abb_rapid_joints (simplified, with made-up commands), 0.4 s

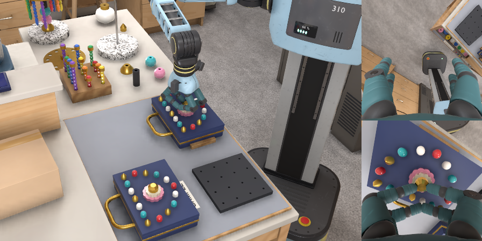R joints 86 71 -91 115 -93 86 145, 425 -297 76, 0 0 -100, 19 98 0, 13, tips 19 -15 109, 19 15 109, -19 5 104, -19 -5 104. L joints 145 38 -126 84 -50 98 -55, 474 234 343, 0 0 -100, 0 -100 0, 112, tips 19 66 131, 19 -66 131, -19 -66 131, -19 66 131. Torso joints 618. Base. Camera 1408 128 920, -71 -31 -64, -42 90 3
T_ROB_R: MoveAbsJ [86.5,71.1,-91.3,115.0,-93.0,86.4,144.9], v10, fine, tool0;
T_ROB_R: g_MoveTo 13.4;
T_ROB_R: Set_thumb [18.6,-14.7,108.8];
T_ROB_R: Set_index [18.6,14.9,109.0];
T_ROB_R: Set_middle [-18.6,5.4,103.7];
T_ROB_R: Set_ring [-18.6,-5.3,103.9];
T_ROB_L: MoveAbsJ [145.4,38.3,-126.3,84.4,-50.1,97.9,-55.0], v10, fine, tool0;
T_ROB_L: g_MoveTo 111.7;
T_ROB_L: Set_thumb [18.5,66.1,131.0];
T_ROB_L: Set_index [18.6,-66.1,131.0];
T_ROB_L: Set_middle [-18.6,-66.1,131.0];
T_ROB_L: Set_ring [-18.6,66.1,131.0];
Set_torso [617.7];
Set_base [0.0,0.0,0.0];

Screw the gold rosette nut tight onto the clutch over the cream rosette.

T_ROB_R: MoveAbsJ [85.8,72.4,-90.8,115.2,-93.1,86.3,164.3], v20, fine, tool0;
T_ROB_R: g_MoveTo 0.3;
T_ROB_R: Set_thumb [18.6,-2.2,99.3];
T_ROB_R: Set_index [18.6,-3.1,94.5];
T_ROB_R: Set_middle [-18.6,-1.1,98.1];
T_ROB_R: Set_ring [-18.6,1.2,98.3];
T_ROB_L: MoveAbsJ [145.3,38.3,-126.3,84.4,-50.1,97.8,-55.0], v10, fine, tool0;
Set_base [0.1,0.0,0.0];
